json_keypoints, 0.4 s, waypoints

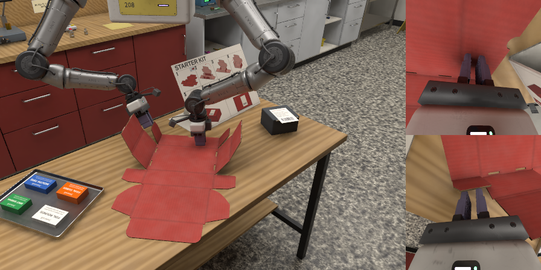R 200 -12 72, 25 47 -85, 96 -1 27, 14. L 221 200 16, 0 8 -100, -100 3 0, 13. Base. Camera 1319 316 740, -84 -8 -53, -10 100 0
{"right": {"points": [170.2, -68.8, 173.8, 183.6, -12.1, 67.6, 216.3, -12.6, 76.9]}, "left": {"points": [221.0, 189.8, 135.7, 204.5, 200.4, 16.2, 237.8, 199.5, 16.1]}, "base": [0.0, 0.0, 0.000]}

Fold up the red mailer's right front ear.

{"right": {"points": [171.6, -28.7, 159.5, 183.7, 38.7, 59.6, 215.8, 38.3, 68.7]}, "left": {"points": [209.1, 188.6, 158.0, 192.5, 199.0, 38.4, 225.8, 198.2, 38.4]}, "base": [0.0, -0.1, 0.000]}
